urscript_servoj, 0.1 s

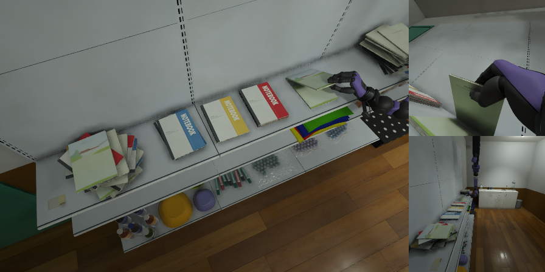R joints -8 -1 85 58 24 9, 487 -183 102, 66 -70 -28, 15 -24 96, 2, tips 15 37 122, 19 56 121, 3 52 123, -13 48 119, -28 51 106. Torso joints 406. Base. Camera 1205 226 815, -15 -47 -87, -92 39 -5
servoj([-0.1343, -0.0123, 1.4777, 1.0191, 0.4205, 0.1543])
rq_move(248)
set_thumb([0.015, 0.037, 0.122])
set_index([0.019, 0.056, 0.121])
set_middle([0.003, 0.052, 0.123])
set_ring([-0.013, 0.048, 0.119])
set_little([-0.028, 0.051, 0.106])
set_torso([0.406])
set_base([0.000, 0.000, 0.0000])

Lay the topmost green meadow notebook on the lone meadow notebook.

servoj([-0.1462, -0.0059, 1.4613, 1.0333, 0.4122, 0.1629])
rq_move(235)
set_thumb([0.015, 0.034, 0.122])
set_index([0.019, 0.059, 0.122])
set_middle([0.002, 0.055, 0.123])
set_ring([-0.013, 0.052, 0.119])
set_little([-0.028, 0.055, 0.107])
